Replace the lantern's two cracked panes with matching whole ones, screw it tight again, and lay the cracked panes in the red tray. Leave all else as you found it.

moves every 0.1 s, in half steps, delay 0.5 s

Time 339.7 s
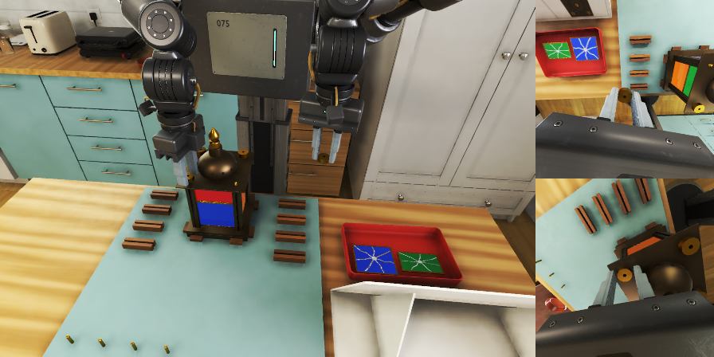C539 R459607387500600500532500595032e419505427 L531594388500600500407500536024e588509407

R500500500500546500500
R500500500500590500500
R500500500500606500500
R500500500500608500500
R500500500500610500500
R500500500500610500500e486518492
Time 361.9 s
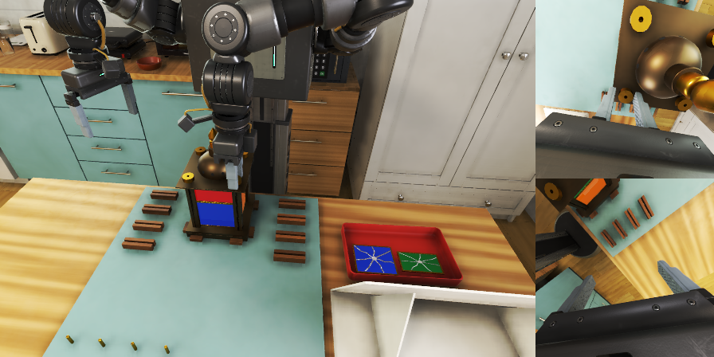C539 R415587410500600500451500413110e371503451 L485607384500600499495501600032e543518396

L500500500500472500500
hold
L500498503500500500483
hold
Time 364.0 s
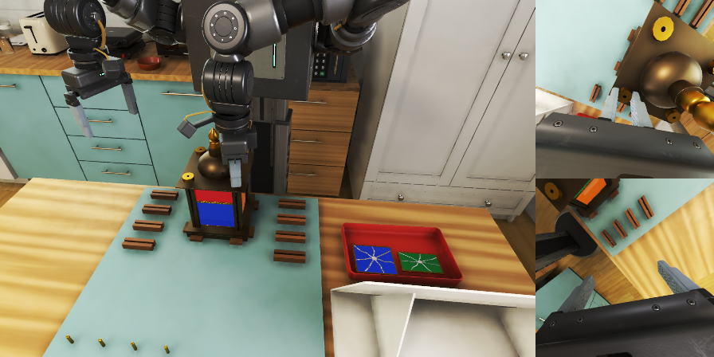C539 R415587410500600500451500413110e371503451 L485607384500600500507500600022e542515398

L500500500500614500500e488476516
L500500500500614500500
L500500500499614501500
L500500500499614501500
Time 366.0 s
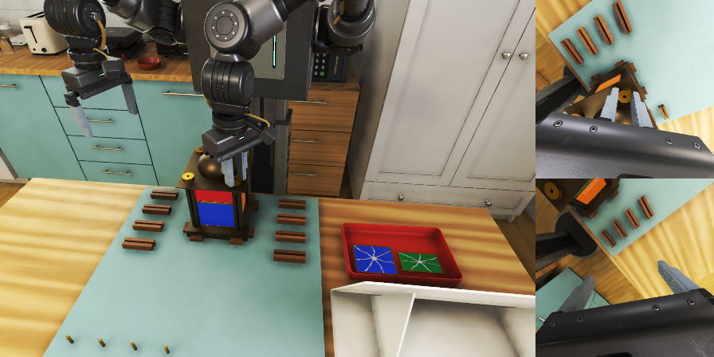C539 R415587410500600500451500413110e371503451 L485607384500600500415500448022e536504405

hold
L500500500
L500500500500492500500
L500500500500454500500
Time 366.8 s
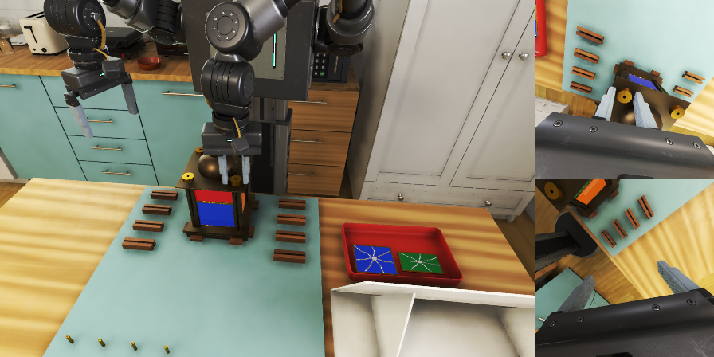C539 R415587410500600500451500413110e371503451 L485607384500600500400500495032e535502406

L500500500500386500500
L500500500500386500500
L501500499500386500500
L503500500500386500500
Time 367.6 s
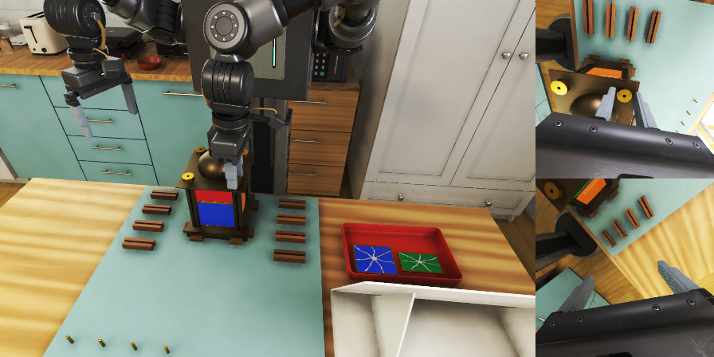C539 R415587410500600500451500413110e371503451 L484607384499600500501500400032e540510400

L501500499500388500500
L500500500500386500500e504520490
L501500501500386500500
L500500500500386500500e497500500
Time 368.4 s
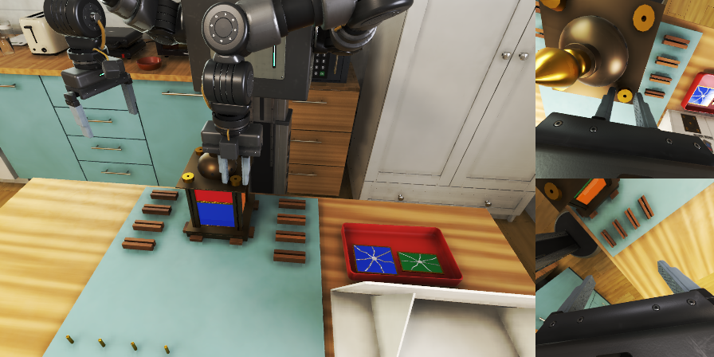C539 R415587410500600500451500413110e371503451 L485607384500600500598501519032e543519395

L500500500500386500500e499498501
L500500500501386501500
L500500500501386501500e501502499
L500500500500388500500e499496501
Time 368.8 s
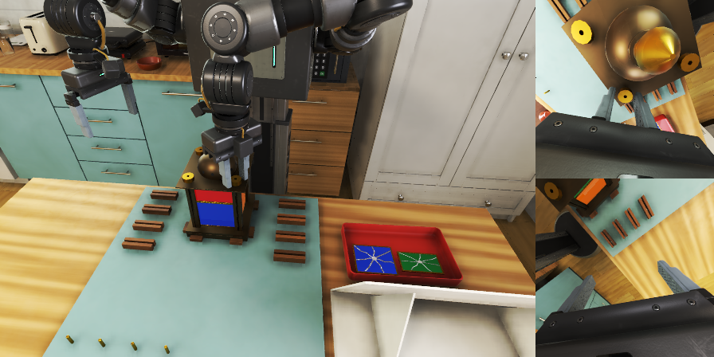C539 R415587410500600500451500413110e371503451 L484607384500600499561501579032e543518396

L500498500500388500500
L501500501500386500500e503512494
L500500500501394501500e503508497
L500500500501432501500
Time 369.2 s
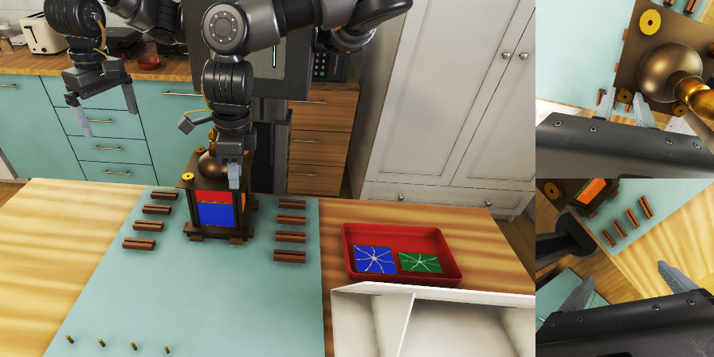C539 R415587410500600500451500413110e371503451 L485607384499600500483500599032e543519395

L500500500500472500500
hold
L501500501500500500483
hold
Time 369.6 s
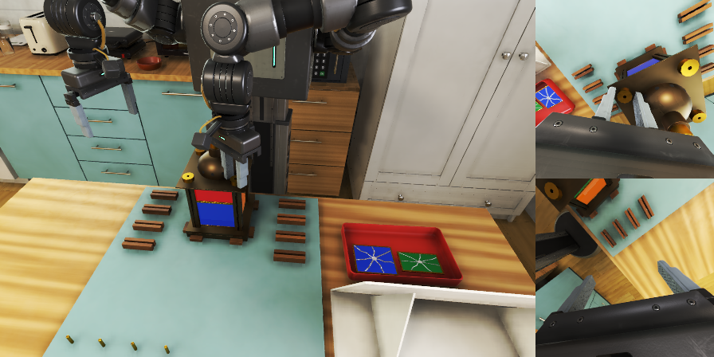C539 R415587410500600500451500413110e371503451 L485607384500600499418500557032e543520395

L500500500
hold
hold
hold
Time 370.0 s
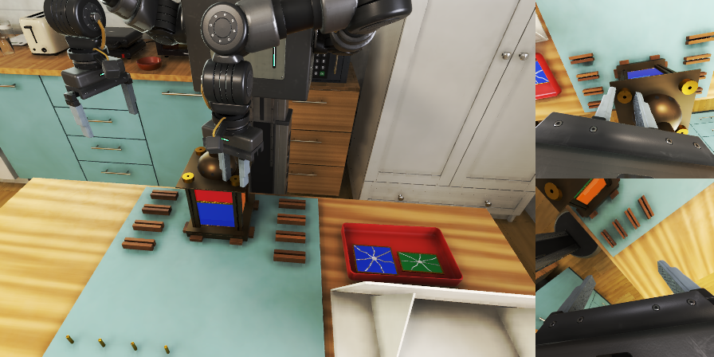C539 R415587410500600500451500413110e371503451 L485607384500600499411500546032e543520395

L500500500500546500500
L500500500500592500500e495480509
L500500500500612500500
L500500500500614500500
L500500500499614499500e490476513
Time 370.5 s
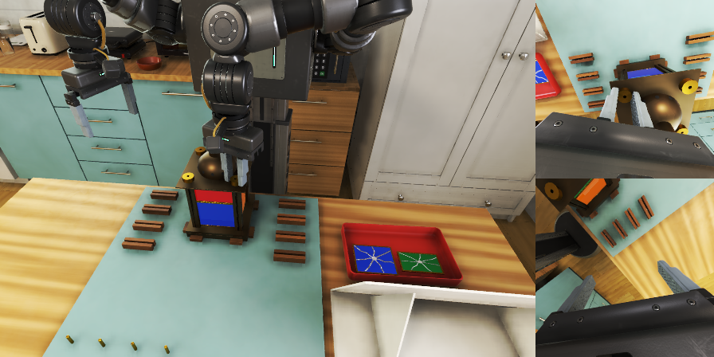C539 R415587410500600500451500413110e371503451 L485607384500600500413500549024e543520395

L500500500499614499500
L500500500499614499500
L500500500500616500500e490478513
L500500500500616500500
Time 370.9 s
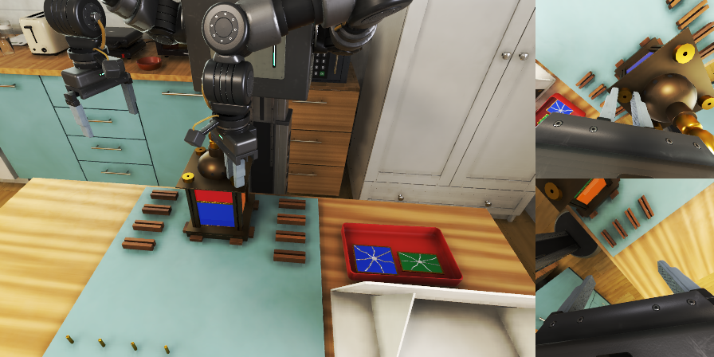C539 R415587410500600500451500413110e371503451 L485607384500600500465500593024e542516397

L501500499499614501500
L501500499499614501500e491476516
L501500499497614500500
L500500500499614499500
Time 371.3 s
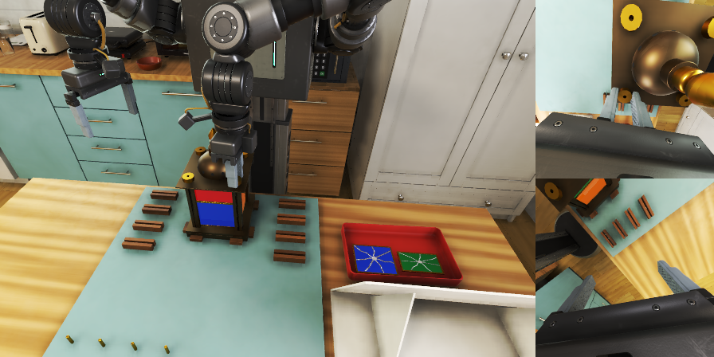C539 R415587410500600500451500413110e371503451 L485607384500600500554500584023e540512399

L500500500500612500490
L500500500500612500500e496494504
L500500500500614500500
L500500500500614500500e500500500
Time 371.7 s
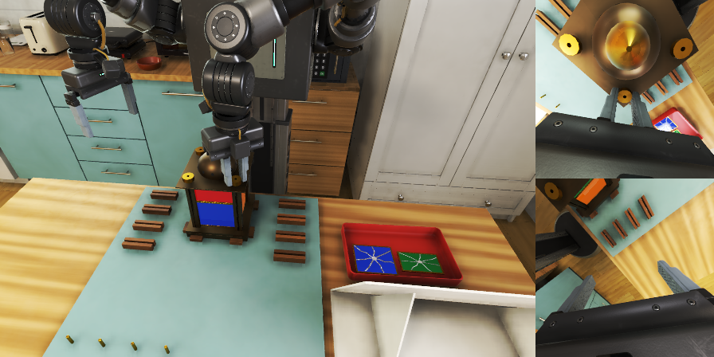C539 R415587410500600500451500413110e371503451 L485607384500600500596501527023e538507402

L500500500500616500500
L500500500500614500500e501502499
L500500500500614500500
L500500500500614500500e503504497
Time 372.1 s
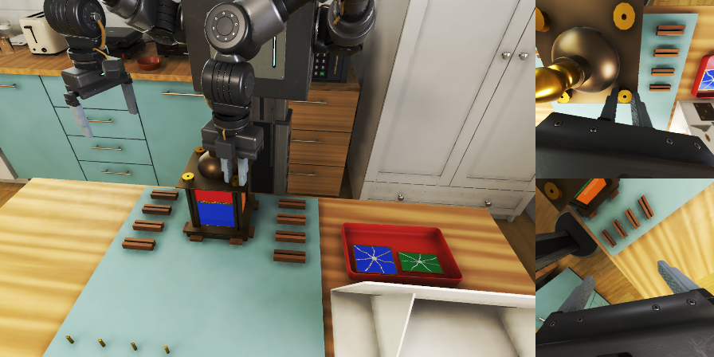C539 R415587410500600500451500413110e371503451 L485607384500600500586500449022e537505404

L500500500499614501500
L500500500499614501500e503504497
L500500500500614500500
L501500499500614500500e503504497
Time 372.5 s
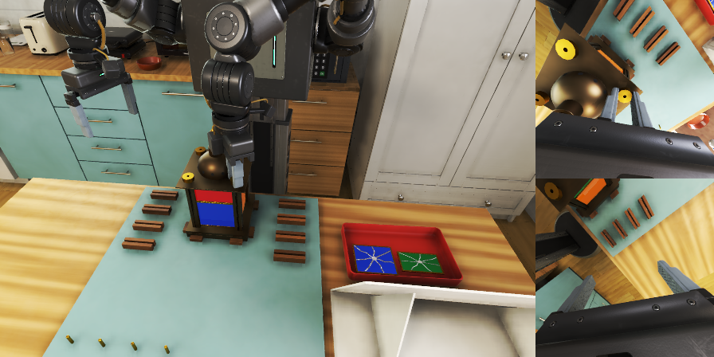C539 R415587410500600500451500413110e371503451 L485607384500600500521500402022e536505404

L500500500500612500500
L501500499500612500500
L500500500499608501515
L500500500499568501510
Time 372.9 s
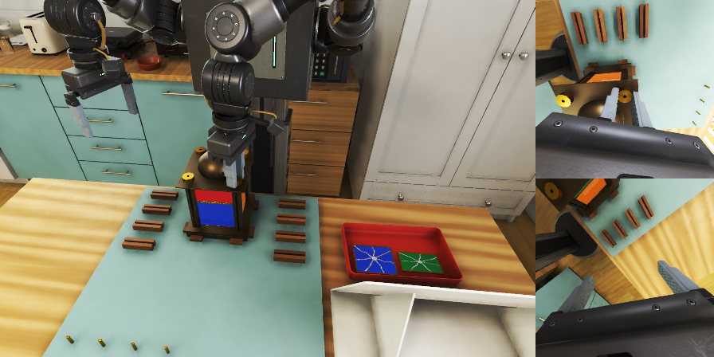C539 R415587410500600500451500413110e371503451 L485607384500600500442500419022e537505404

L500500500500526500500
L501500499
hold
hold
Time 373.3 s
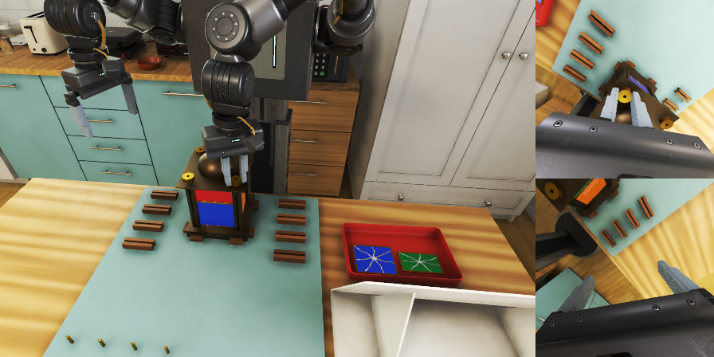C539 R415587410500600500451500413110e371503451 L485607385500600500401500485022e535503406

L500500500500492500500
L500500500500458500500
L500500500500420500500
L500500500500400500500
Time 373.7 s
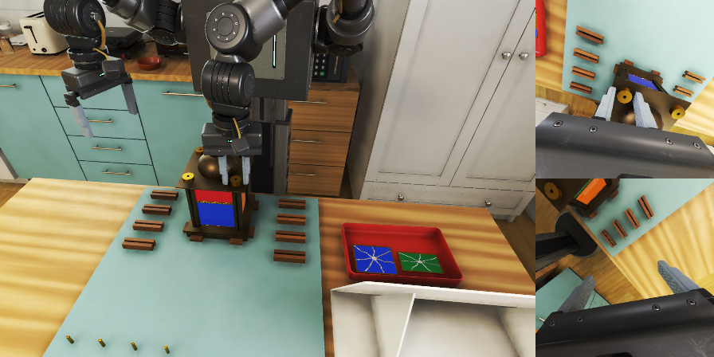C539 R415587410500600500451500413110e371503451 L485607384500600500400500497032e535503406

L500500500500396500500
L500500500500396500500
L500500500500396500500
L500500500500394500500
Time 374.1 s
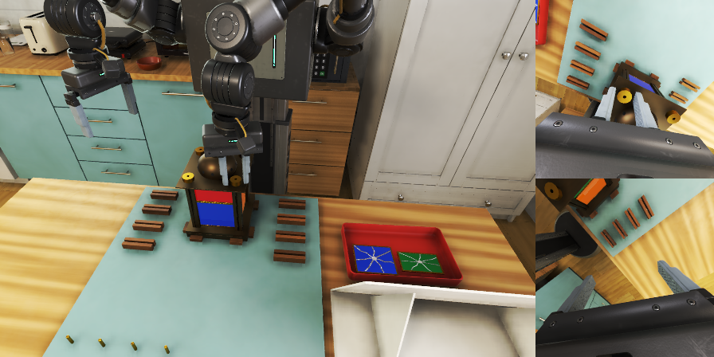C539 R415587410500600500451500413110e371503451 L485607384500600500405500468032e536504405

L499500501500394500500
L500500500500394500500e505514491
L501500501500394500500
L501498501500394500500
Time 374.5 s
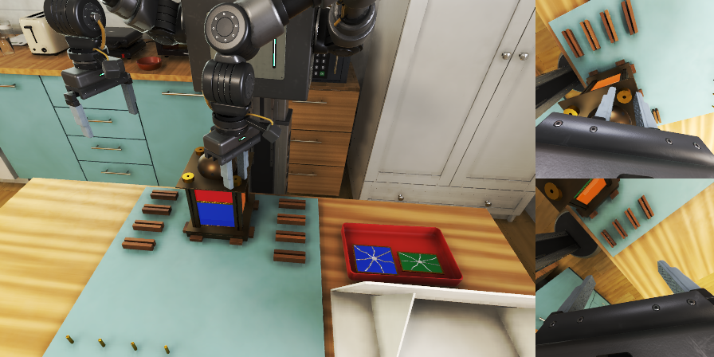C539 R415587410500600500451500413110e371503451 L485607384500600500461500408032e539508401

L501500501500396500500
L500500500500396500500
L500500500500396500500
L500500500500396500500
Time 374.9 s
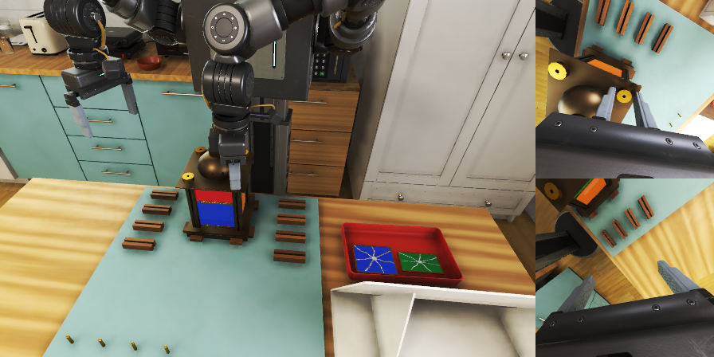C539 R415587410500600500451500413110e371503451 L485607384500600500537500407032e541512399

L500500500500396500500e501514493
L500500500500394500500e499502499
L500500500500396500500e497494503
L499500501500394500500
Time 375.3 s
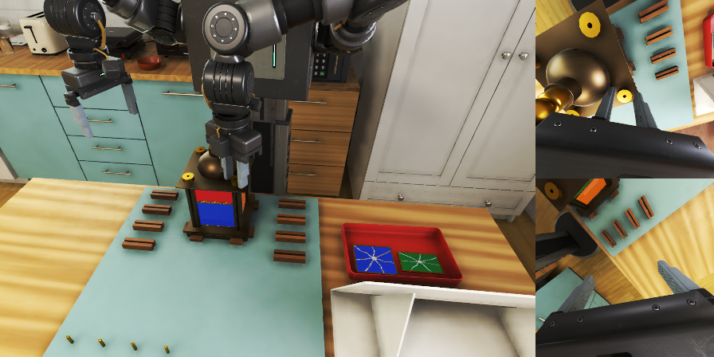C539 R415587410500600500451500413110e371503451 L485607384500600500590500457032e542517396

L499500501501396501500e499498501
L500500500501396501500
L503498500500402500500e500506497
L501500501500436500500
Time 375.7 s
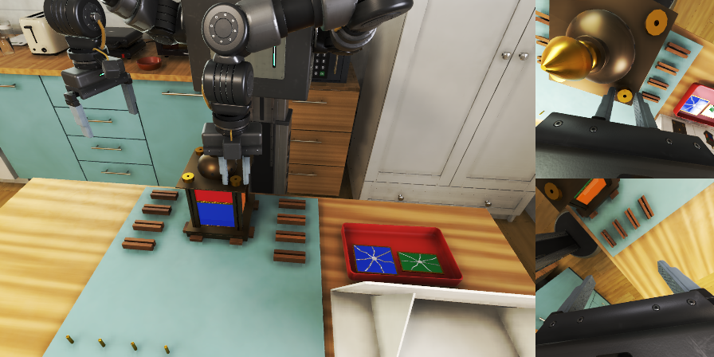C539 R415587410500600500451500413110e371503451 L485607384500600499595500532032e543518396

L500500500500474500500
hold
L500500500500500500483
hold
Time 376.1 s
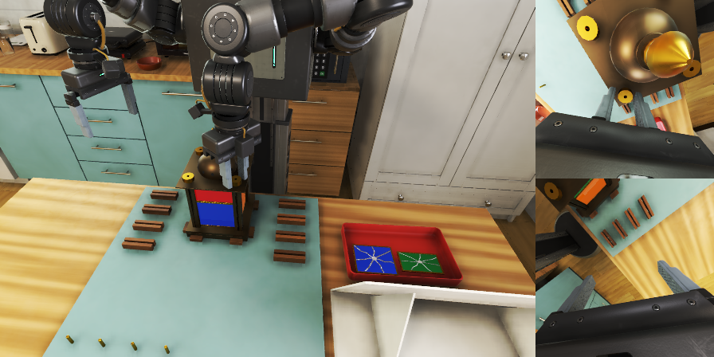C539 R415587410500600500451500413110e371503451 L485607384500600499557501582032e543519395

hold
hold
hold
hold
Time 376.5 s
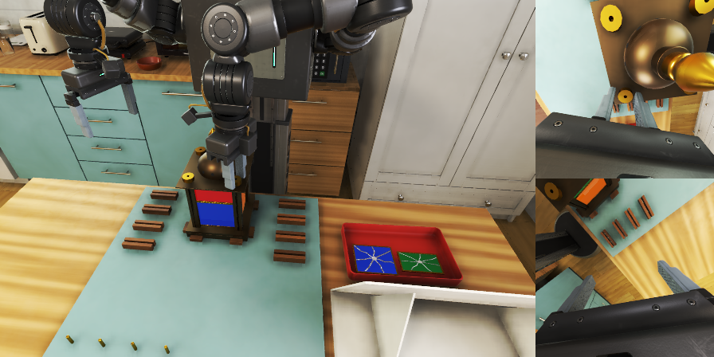C539 R415587410500600500451500413110e371503451 L485607384500600499547501588032e543519395

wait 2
L500500500500542500500
L500500500500582500500
L500500500500598500500e493478510
L500500500500602500500
L500500500500602500500
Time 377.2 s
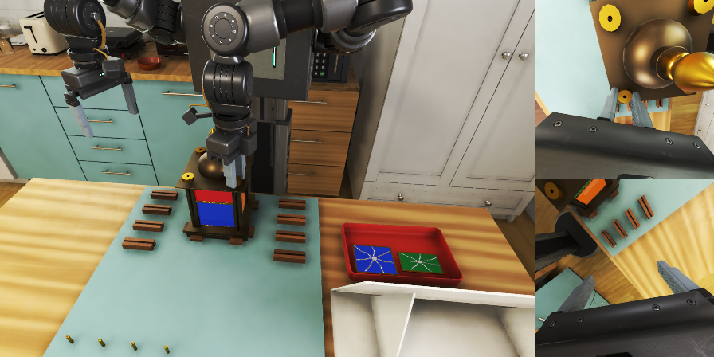C539 R415587410500600500451500413110e371503451 L485607384500600499547501588024e543519395

L500500500499600499500
L500500500499602499500
L500500500500596500500e490478513
L500500500500576500500
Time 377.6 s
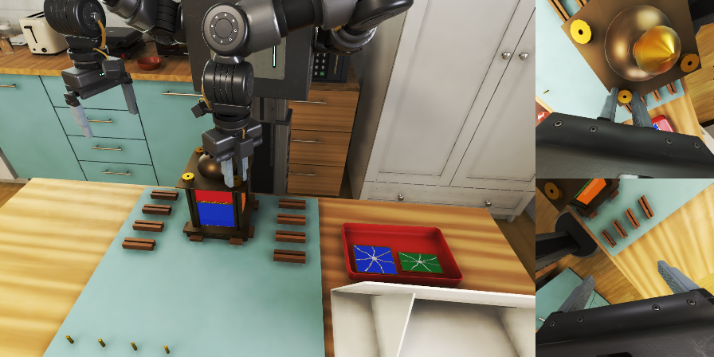C539 R415587410500600500451500413110e371503451 L485607384499600500586501550024e542516397

L500500500500554500500
L500500500500542500500
L500500500500540500500
L500500500500540500500
